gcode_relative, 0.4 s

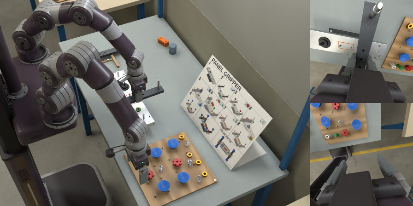R 239 -500 239, 0 0 -100, 0 -100 0, 94. L 413 -100 147, 1 1 -100, 0 -100 -1, 34. Base. Camera -42 -1218 1448, 29 60 -74, 90 -44 0

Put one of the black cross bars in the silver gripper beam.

T2 G91 G1 X1.2 Y-61.5 Z-13.8 A0.0 B0.0 C0.0 S0.3
